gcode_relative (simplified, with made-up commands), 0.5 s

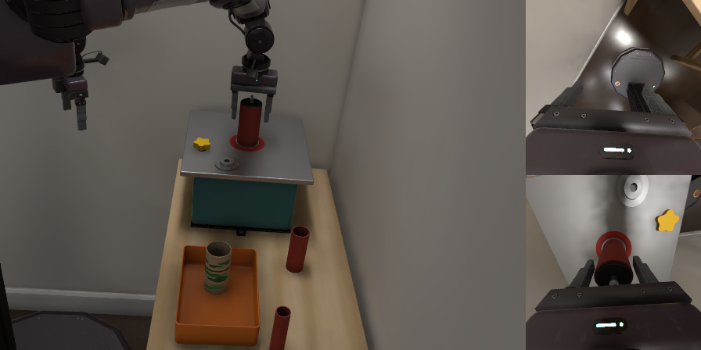R 575 -47 271, 0 0 -100, -83 56 0, 71. L 221 255 192, 0 0 -100, 0 -100 0, 110. Base. Camera -173 -1101 939, 51 66 -55, 83 -55 11

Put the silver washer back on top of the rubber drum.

T1 G91 G1 X-0.2 Y0.4 Z23.4
